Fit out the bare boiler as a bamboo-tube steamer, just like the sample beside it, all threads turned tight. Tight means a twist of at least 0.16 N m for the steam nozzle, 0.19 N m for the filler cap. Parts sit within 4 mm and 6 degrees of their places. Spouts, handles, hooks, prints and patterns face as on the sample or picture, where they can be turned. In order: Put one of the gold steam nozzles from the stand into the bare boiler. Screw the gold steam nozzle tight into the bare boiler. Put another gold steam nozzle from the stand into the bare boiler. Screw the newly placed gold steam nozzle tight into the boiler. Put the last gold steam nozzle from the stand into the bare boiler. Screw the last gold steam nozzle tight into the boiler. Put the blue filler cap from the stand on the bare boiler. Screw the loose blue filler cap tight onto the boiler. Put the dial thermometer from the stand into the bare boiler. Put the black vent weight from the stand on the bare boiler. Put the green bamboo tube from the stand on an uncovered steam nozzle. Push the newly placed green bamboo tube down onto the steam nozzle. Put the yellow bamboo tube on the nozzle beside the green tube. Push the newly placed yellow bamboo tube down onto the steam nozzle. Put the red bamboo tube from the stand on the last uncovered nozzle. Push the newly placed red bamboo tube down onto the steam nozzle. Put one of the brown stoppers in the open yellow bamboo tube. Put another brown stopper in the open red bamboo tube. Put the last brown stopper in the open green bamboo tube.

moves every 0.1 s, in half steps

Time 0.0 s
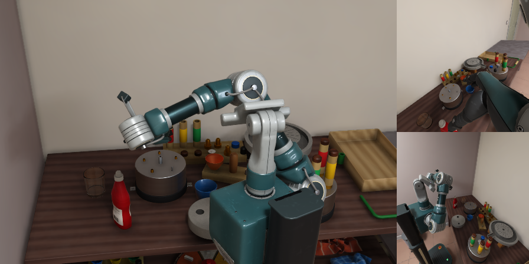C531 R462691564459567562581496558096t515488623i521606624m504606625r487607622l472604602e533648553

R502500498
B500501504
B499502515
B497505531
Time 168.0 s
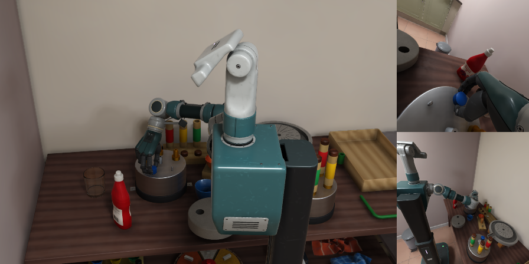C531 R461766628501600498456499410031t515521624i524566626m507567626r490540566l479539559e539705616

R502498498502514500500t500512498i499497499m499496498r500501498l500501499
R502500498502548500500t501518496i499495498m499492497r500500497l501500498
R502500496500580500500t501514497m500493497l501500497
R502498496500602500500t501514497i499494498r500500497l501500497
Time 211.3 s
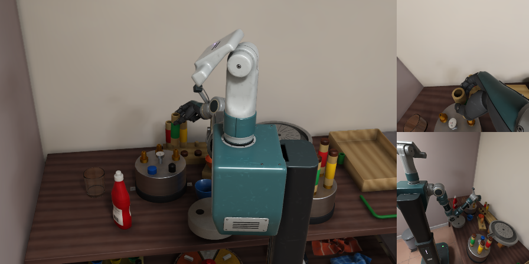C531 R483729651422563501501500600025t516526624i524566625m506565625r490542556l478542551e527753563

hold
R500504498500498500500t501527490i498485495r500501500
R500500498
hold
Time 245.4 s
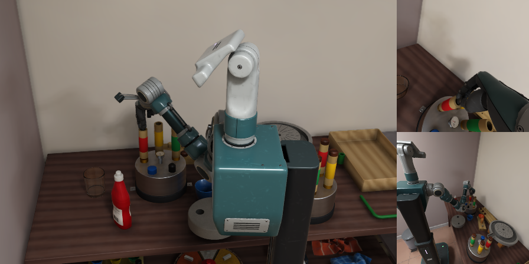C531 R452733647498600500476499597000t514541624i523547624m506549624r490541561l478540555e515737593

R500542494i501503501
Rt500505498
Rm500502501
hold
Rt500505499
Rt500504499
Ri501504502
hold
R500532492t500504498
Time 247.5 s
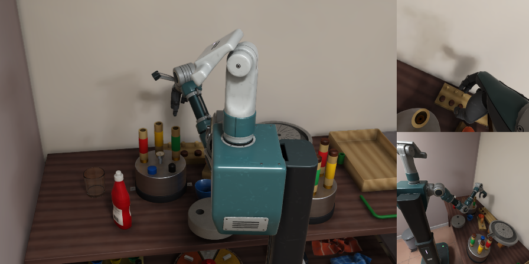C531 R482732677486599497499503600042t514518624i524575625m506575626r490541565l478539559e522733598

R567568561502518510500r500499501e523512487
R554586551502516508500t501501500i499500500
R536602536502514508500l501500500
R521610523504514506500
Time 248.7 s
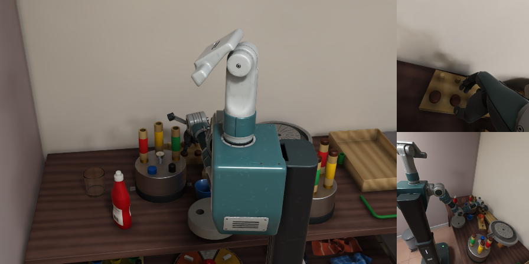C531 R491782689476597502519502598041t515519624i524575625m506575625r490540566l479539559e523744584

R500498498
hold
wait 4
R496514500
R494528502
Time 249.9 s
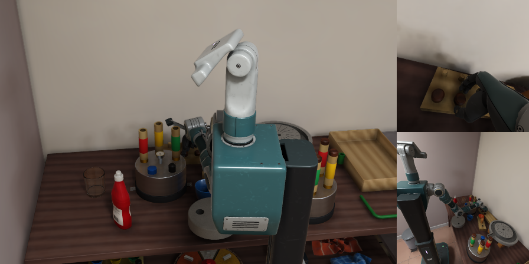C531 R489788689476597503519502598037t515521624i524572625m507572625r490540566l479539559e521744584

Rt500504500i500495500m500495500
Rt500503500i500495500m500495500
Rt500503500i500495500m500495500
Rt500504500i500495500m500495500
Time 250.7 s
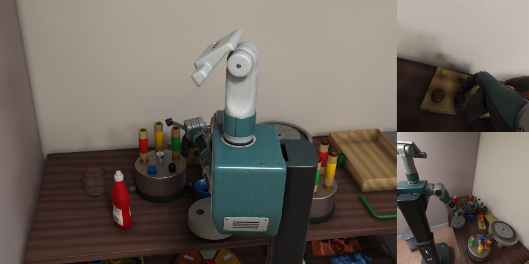C531 R489788689476597503519502598026t515524624i523565625m506565625r490540565l479539559e521744584

Rt502520495i499491497m499492497l501500497
Rr500500497
Rr500500497l501501497
hold
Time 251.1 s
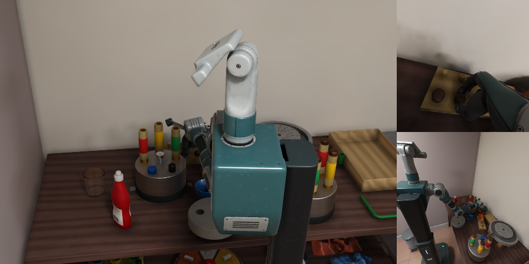C531 R489788689476597503519502598024t515526624i524564625m506565625r490540561l479539555e521744584

Rr500500497
R502488498r500501497l500500498
R502468498
R500440498t501514496m500494498r500501498l500501498
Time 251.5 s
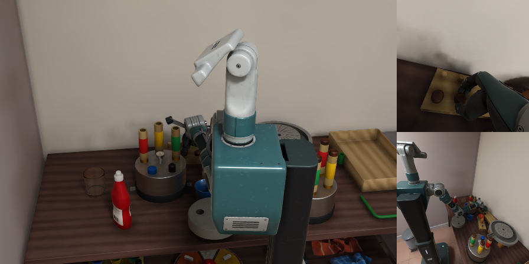C531 R489785689476597502519502598024t515526624i524564625m506565625r490541558l479540553e521744584

R500416498500494500500t501512497i499493498m500495498r500501498
R500398496500490500500
R498388494500486500500r499501499l500501499
R491384486500486502500r499501499e513478531
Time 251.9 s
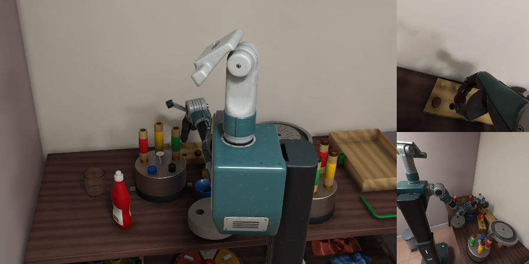C531 R489765689476597501512502599024t515526624i524564625m506565625r490542557l479541551e523742587

R483384477500484502500t501514496
R476388467500484500500t501516496i498492498m500494498r500501499
R468394456500484500500t502518495i498491497m500493497
R458404446500486500500
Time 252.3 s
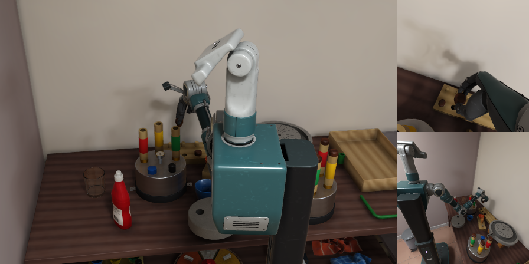C531 R483743682476597499501502600024t515526624i523565625m506565625r490543556l478542551e524739592

R451412438500486500500
R447418431498486500500m500493498
R445422427498484502500
R443432427498484502500
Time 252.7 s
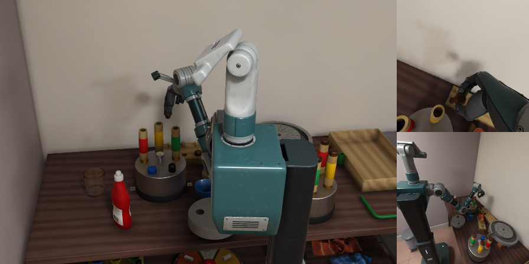C531 R473727668476597496491502600024t515526624i523564625m506565625r490543556l478542551e520736594

R445446429500486502500
R458474446500488500500
R477508469
R493526488498496500500
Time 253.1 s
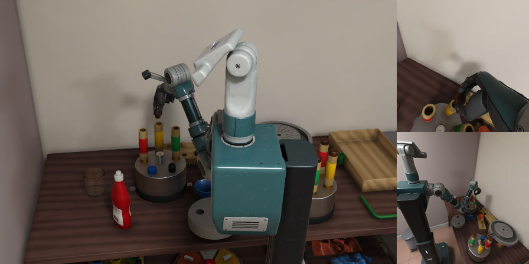C531 R465724659476597495485502599024t515526624i523564625m506565625r490543556l478542551e516736594

Rt501512497i499493498m500495498
hold
hold
R502498498
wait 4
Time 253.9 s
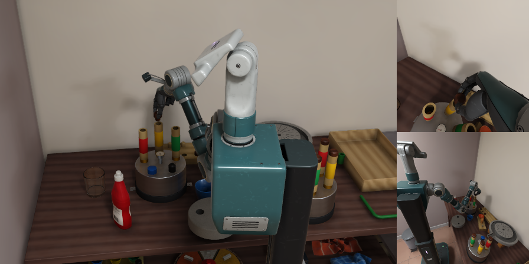C531 R465725659476597494484502599024t515526624i524564625m506565625r490543556l478542551e517737593

R502508496502500498500t501517496i499491498m500493498
R504518494502500494500t502518495
R504524494m500492497
R502520496500500496500i498490497e512506497
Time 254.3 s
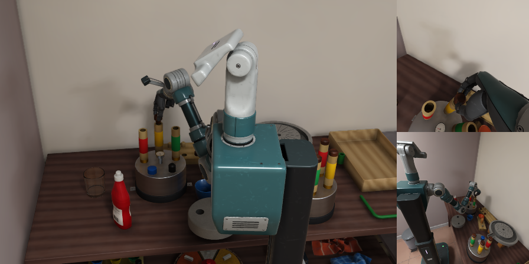C531 R466728659479598495484502599024t515526624i524565625m506565625r490543556l478542551e518738591

R500520498
R500520500
R502514498
R502508498t502519494
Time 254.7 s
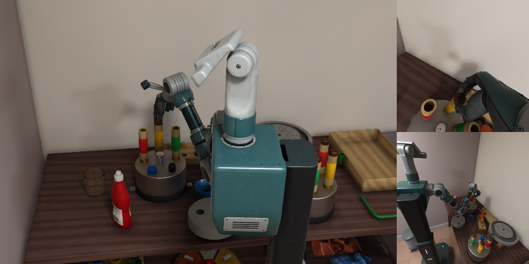C531 R465732659479598495484502599024t515526624i524565625m506565625r490543556l478542551e519740590

Rt502522493i498488496m499491496
Rt502524492i498487496m499489496
Rt502525492i498486496
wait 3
R500506496504500502500
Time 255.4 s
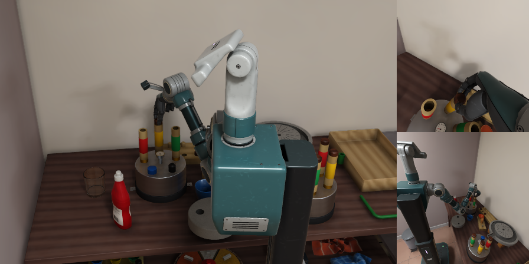C531 R465732659479598495484502599023t515526624i523564625m506564625r490543556l478542551e519740590

R500512496
R502512496504500502500
hold
hold
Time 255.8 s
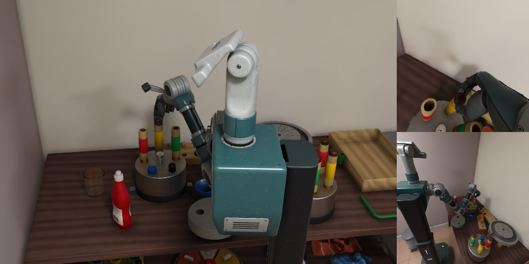C531 R465733659478597498484499599023t515526624i524564625m506564625r490543556l478542551e520741589

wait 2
R500502498
R500496498t502520494i499490497m500492497
Rt501507499i500496499m500497499
Rt500499500i500501500m500501500
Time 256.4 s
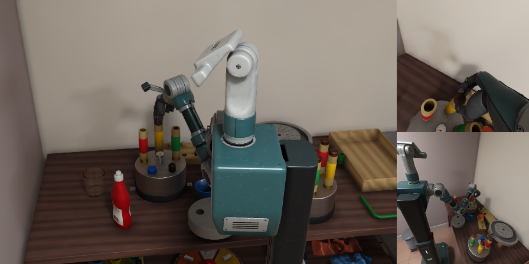C531 R465733659478598497484499599024t515526624i524564626m506564625r490543556l478542551e520741589

R502496498500502500500t500499500i499501500m500501500
Rt500499500i499502500m500502500
R502498498500500500500t500498500i500502500m500502500
Rt500495500i500507500m500506500r500499501l500499501
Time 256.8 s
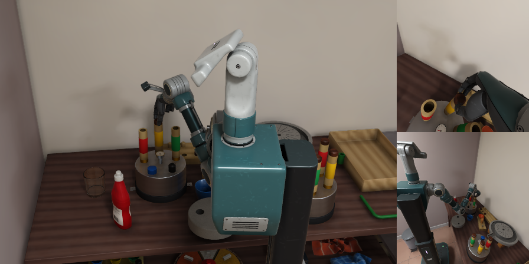C531 R465733659478598497485500599029t515523624i523567626m506567625r490543556l478542551e520741589

Rt500494500i500508500m500507500r500497503l501498503
Rt500497500r500498506l500498505
Rl500499503
R504488496r500500503l500500502
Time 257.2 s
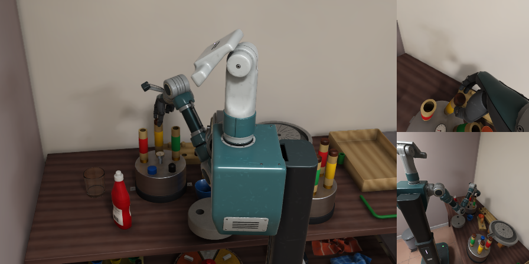C531 R465733659478598497485500599040t515519624i523574626m506574625r490540561l478539555e520741589

R508472496r500500502l501500502
R516462511500494500500r500500502
R524468535498484500500r500500502
R531492560498476500500r500500502l500500502
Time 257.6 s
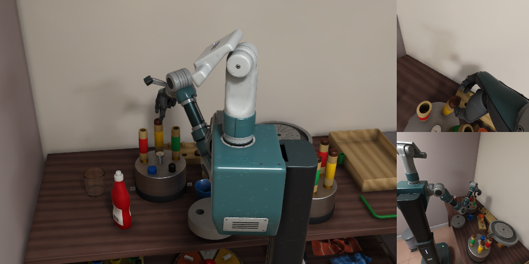C531 R468727662479598496480500598040t515519624i523575626m506574625r490540564l479539557e520737593

R532520580498472502500r500500502
R532544588500472502500r500500502l500500502
R530554587500474502500
R526566577500474500500
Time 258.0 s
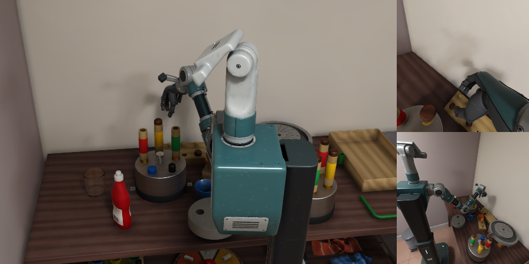C531 R474734679479597490462501592040t515519624i523575626m506574625r490540566l478539559e523732599

R521578565500476500500
R516592549502478500500
R509602528502480502500
R503608512500482500500
